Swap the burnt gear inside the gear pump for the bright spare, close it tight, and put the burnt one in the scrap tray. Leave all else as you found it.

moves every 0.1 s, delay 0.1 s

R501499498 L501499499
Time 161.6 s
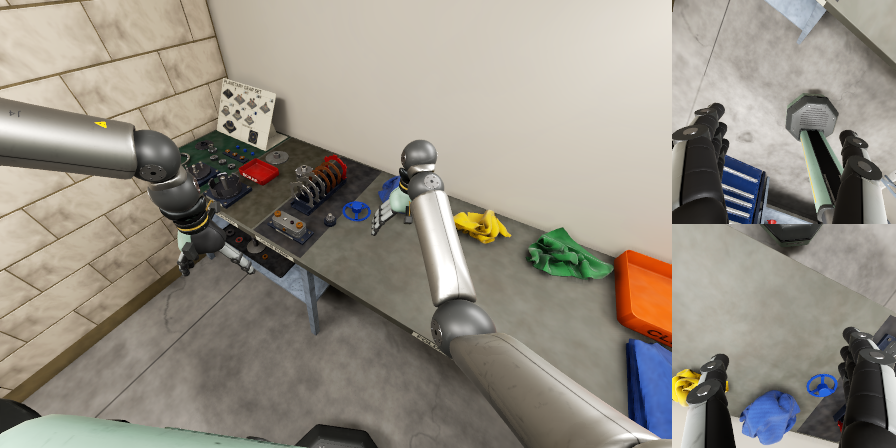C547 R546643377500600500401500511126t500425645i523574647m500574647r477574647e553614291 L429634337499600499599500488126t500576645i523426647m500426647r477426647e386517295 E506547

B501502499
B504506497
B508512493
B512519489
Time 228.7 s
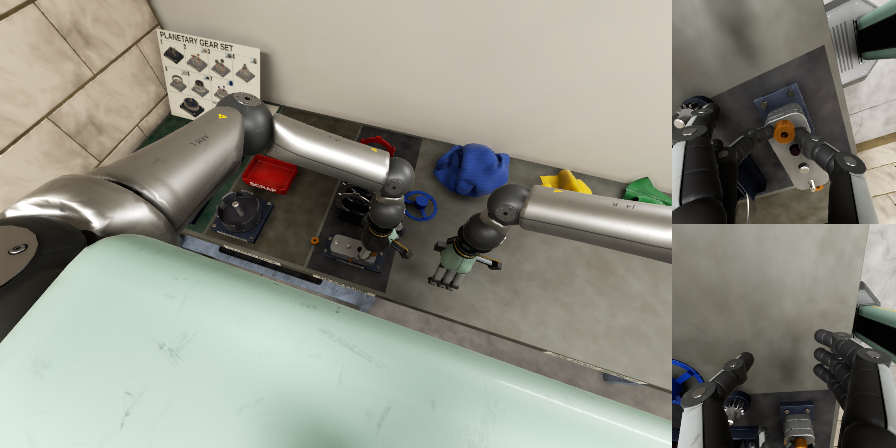C562 R573680307500600500469500405070t500455645i523543647m500543647r477543647e623567271 L525680320500600500428500431021t500520645i523422645m500482646r477419644e460580337 E519562

L499498500500509500500t500501500m500499500
L499497500500516499500
L499496499500528500500t500501500m500499500e504489503
L498496499501540500500m500499500e506484504
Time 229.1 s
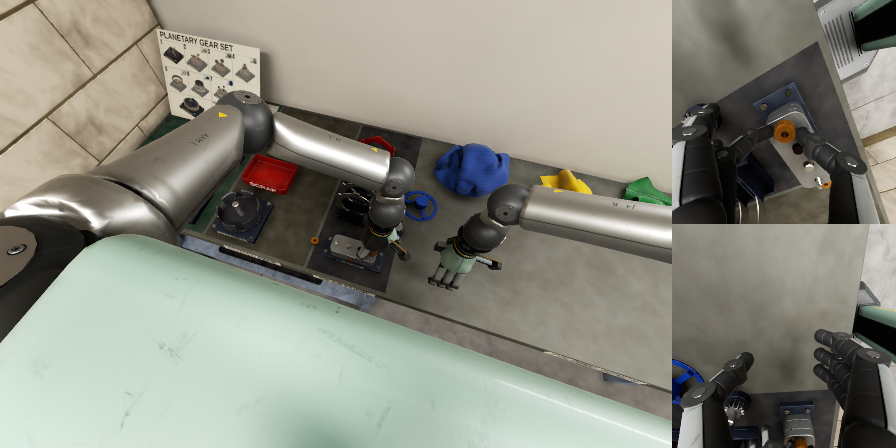C562 R573680307500600500469500405070t500455645i523543647m500543647r477543647e623567271 L525679320500600500416500445024t500522645i523422645m500481647r477419644e460578337 E519562

L499496499501550500500t500503500m500497500e507483504
L499497499500554500500e507484503
L499498499500557501500t500502500i500497499m500497500r500497499
L499498499500557500500t500501500i500487493r500488493
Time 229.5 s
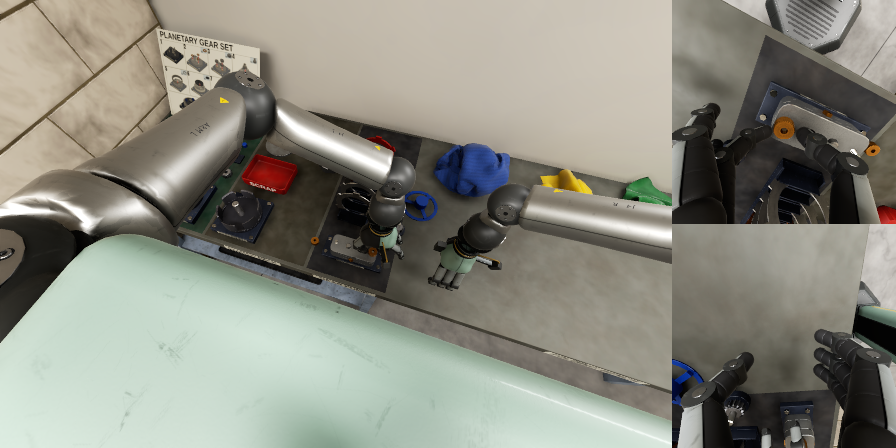C562 R573680307500600500469500405070t500455645i523543647m500543647r477543647e623567271 L525678320500600500402500517029t500524645i523422645m500478647r477419644e463570339 E519562

L499499499500558500500t500501500i500486492r500488492e510484501
L499499499501558500500i500487491m500499500r500490494
L499499499501558500500i500488491r500490493
L499500499500557501500i500489492r500490492e513482499
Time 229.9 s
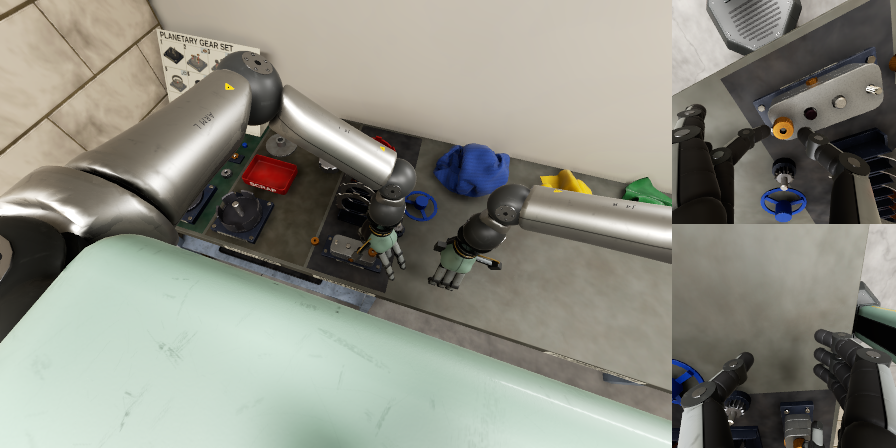C562 R573680307500600500469500405070t500455645i523543647m500543647r477543647e623567271 L525678320500600500441500581031t500525645i523409638m500477647r477408638e466565339 E519562

L499500499500558501500
L499499499500558500500r500495496
L498499499500558500500i500499499e506490499
L499499500501557500500e504496499
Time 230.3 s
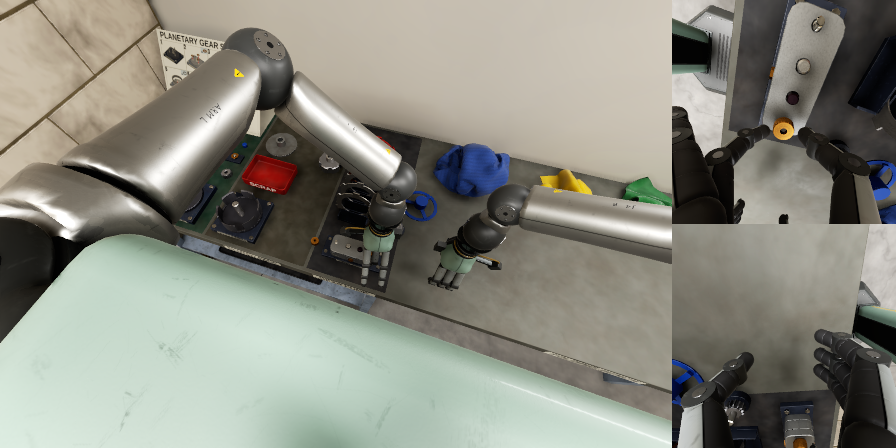C562 R573680307500600500469500405070t500455645i523543647m500543647r477543647e623567271 L525678320500600500522500598032t500525645i523398630m500476647r477399630e471558339 E519562

L499499500501557500500e503499499
L499499499500558500500e500500500
L499499499500557500500e500500500
L499499499500558500500e500501500
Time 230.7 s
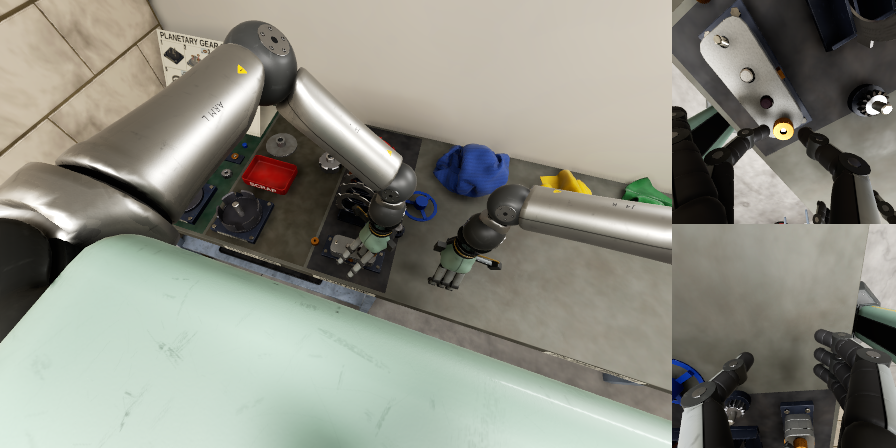C562 R573680307500600500469500405070t500455645i523543647m500543647r477543647e623567271 L525678320500600500588500548032t500525645i523398630m500476647r477397629e472556338 E519562

L499499500501558500500e500500500
L499500499501559500500e503498499
L499500499500557500500e503498499
L499501499500558500500e503498499
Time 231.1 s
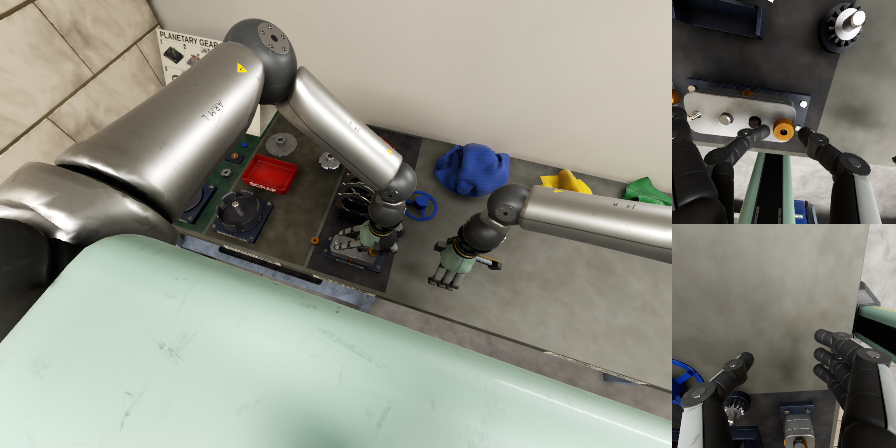C562 R573680307500600500469500405070t500455645i523543647m500543647r477543647e623567271 L525678320500600500594500465032t500525645i523398630m500476647r477397629e473556338 E519562

L498503499500558500500e503501499
L498502499501556500500e503500499
L499502499500547500500
L499502499500536500500
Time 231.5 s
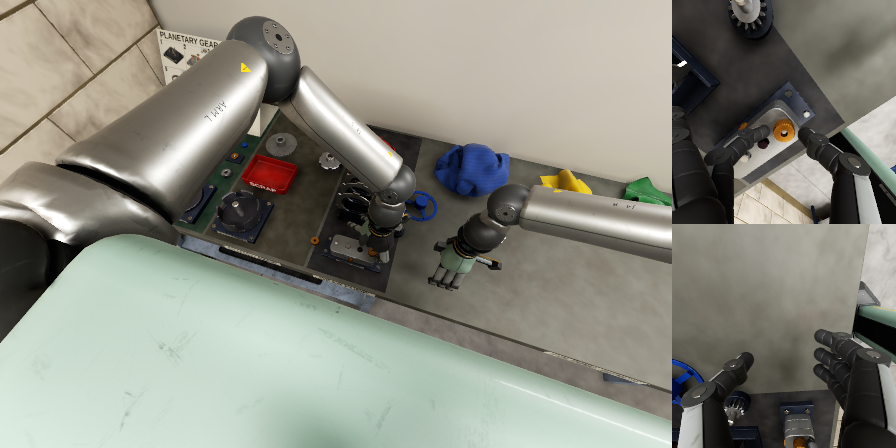C562 R573680307500600500469500405070t500455645i523543647m500543647r477543647e623567271 L525679320500600500536500407032t500525645i523398630m500476647r477397629e474555338 E519562

L499500499500520500500
L499499499
hold
hold
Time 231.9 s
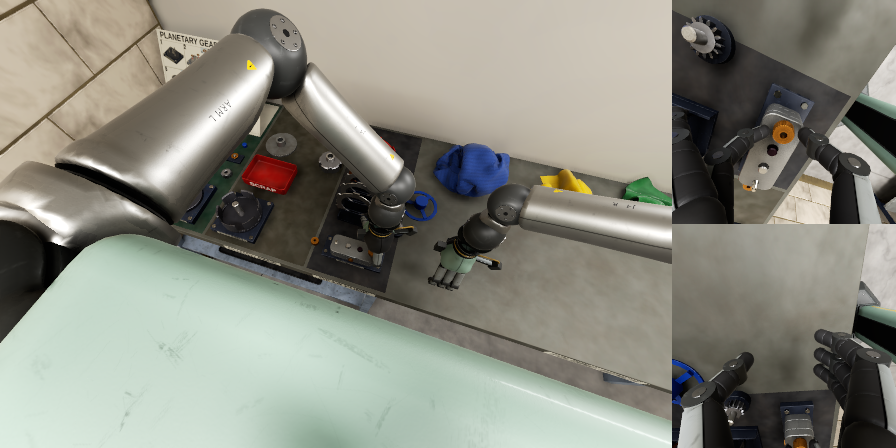C562 R573680307500600500469500405070t500455645i523543647m500543647r477543647e623567271 L525679320500600500502500400032t500525645i523398630m500476647r477397629e476553337 E519562

Lt500497500m500504500
Lt500495500m500505500
Lm500505500
Lt500495500m500505500
Lt500499500m500502499
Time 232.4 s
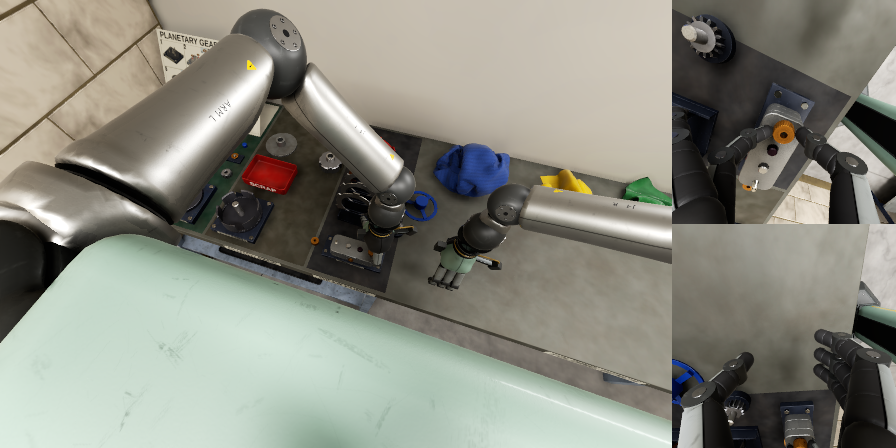C562 R573680307500600500469500405070t500455645i523543647m500543647r477543647e623567271 L525679320500600500503500400025t500522645i523398629m500480647r477397629e476553337 E519562

Lt500496499i500502502m500507498r500501501
Lt500493497i500506505m500512495r500505504
Lm500512496r500507506
L499500499500494500500t500492498i500506505m500512496r500506505
L499499499500483500500t500493498i500506505r500506505
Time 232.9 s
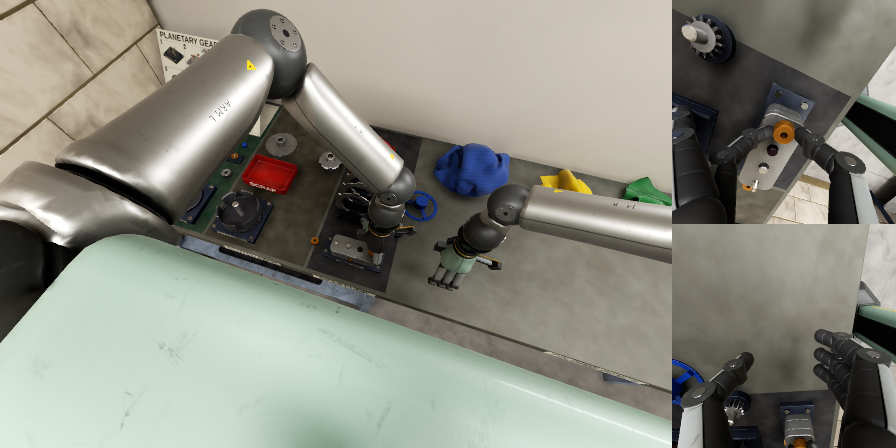C562 R573680307500600500469500405070t500455645i523543647m500543647r477543647e623567271 L525680320500600500504500400022t500520644i523403634m500481646r477402633e476553337 E519562

L499499499500469500500i500507505r500506505e490514503
L499499499500457499500i500507505r500507505e483525504
L499499500500450499500
L499499500500449500500i500504503
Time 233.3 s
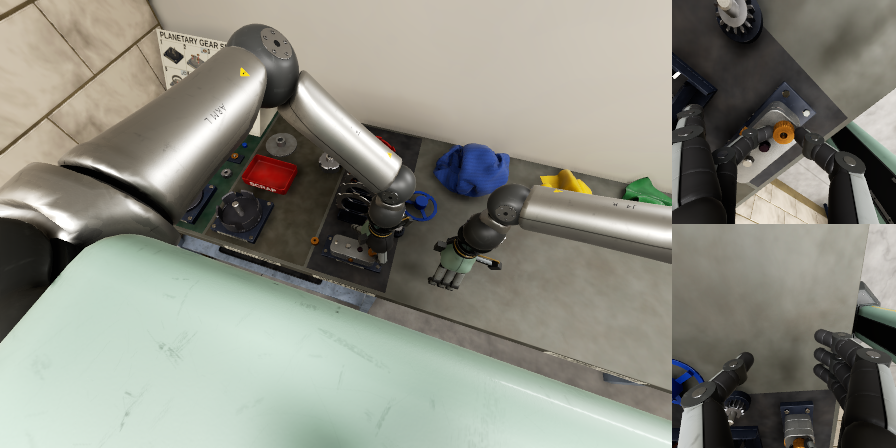C562 R573680307500600500469500405070t500455645i523543647m500543647r477543647e623567271 L525680320500600500552500415021t500520645i523410639m500481646r477409639e470561339 E519562

L499499499500448500500r500503502
L499499499500448500500i500501501
L499499500500448500500i500499499
L499499500500448499500
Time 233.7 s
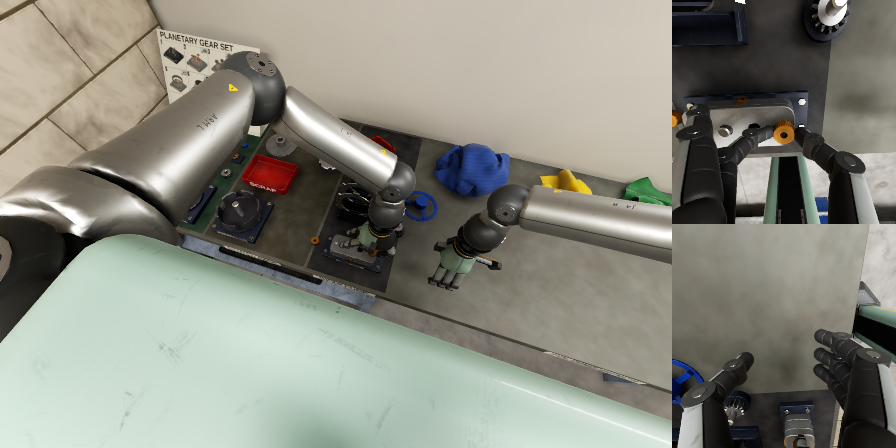C562 R573680307500600500469500405070t500455645i523543647m500543647r477543647e623567271 L525680320500600500597500475021t500520645i523413641m500481646r477412641e465569339 E519562

L499499499500448499500e493512499
L499499499500449500500
L499499500500449500500
L500499500500448500500e494512498
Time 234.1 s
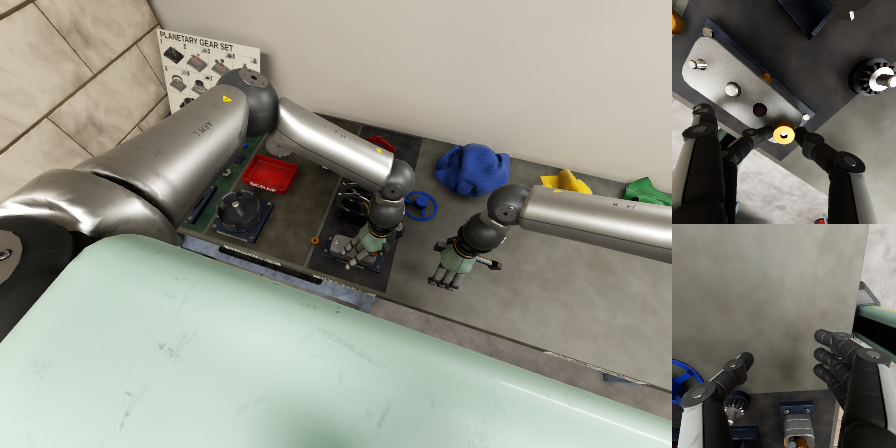C562 R573680307500600500469500405070t500455645i523543647m500543647r477543647e623567271 L525679320500600500587500549021t500520645i523415643m500481646r477413641e462574338 E519562

L499499500500448499500
L499499500500448499500
L499499500500448500500e497508498
L499499500500449500500e503497500
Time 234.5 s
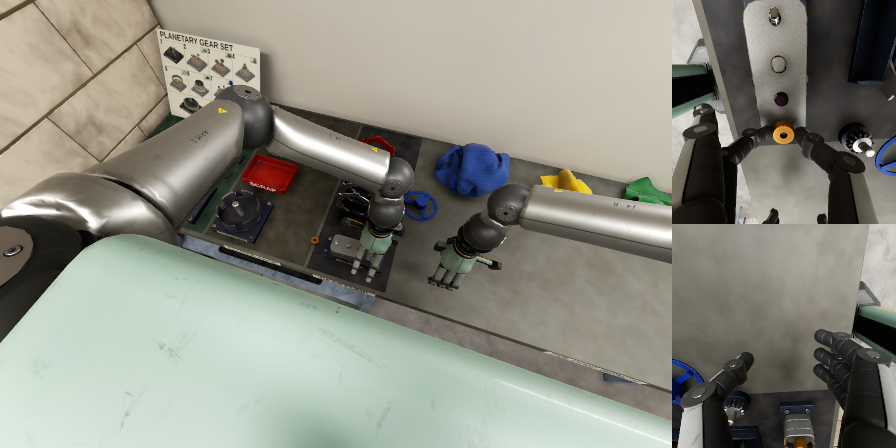C562 R573680307500600500469500405070t500455645i523543647m500543647r477543647e623567271 L525679320500600500536500593021t500520645i523416643m500481647r477413641e460578337 E519562

L500499500500449500500e502498500
L500499500500448499500e502496501
L499499500500449499500e500498501
L499499500500448499500e500500500
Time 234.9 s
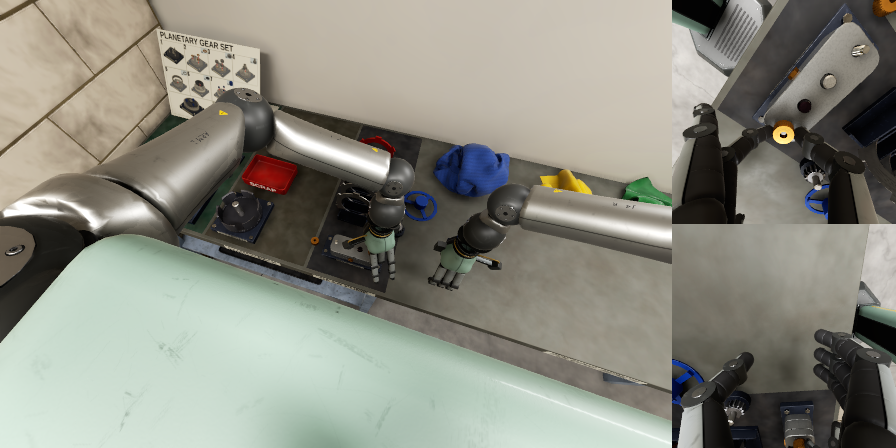C562 R573680307500600500469500405070t500455645i523543647m500543647r477543647e623567271 L525679320500600500453500588021t500520645i523416643m500481647r477413641e460578337 E519562

L499499500500448500500e500500500
L499499500500449500500e501500500
L499499500500448500500e501499500
L499499500500448499500e499502499
